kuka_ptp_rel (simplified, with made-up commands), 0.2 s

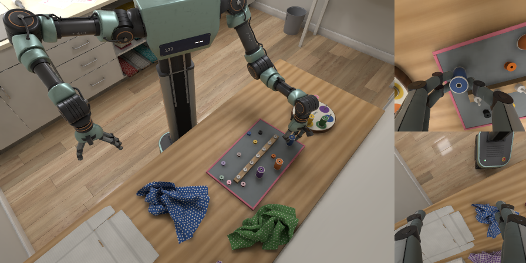R joints -19 110 112 -78 65 112, 415 -456 271, 0 0 -100, 0 100 0, 126, tips 0 -75 146, 12 74 147, -12 74 147. L joints 22 19 77 17 -100 92, 529 373 59, 0 0 -100, 10 -99 0, 23, tips 0 20 146, 12 -21 147, -12 -19 147. Torso joints 808. Base. Camera 1037 -275 1056, -57 19 -80, 36 93 -3

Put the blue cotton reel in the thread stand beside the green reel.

R: PTP_REL {A1 0.07, A2 -0.08, A3 0.04, A4 -0.07, A5 0.08, A6 0.04}
L: PTP_REL {A1 0.07, A2 0.82, A3 1.58, A4 0.86, A5 -1.62, A6 0.33}
L: GRIP(7.2)
L: SET_thumb({thumb_x 0.0, thumb_y -1.1, thumb_z -0.4})
L: SET_index({index_x 0.0, index_y 2.4, index_z 0.4})
L: SET_middle({middle_x 0.0, middle_y 1.4, middle_z -0.6})
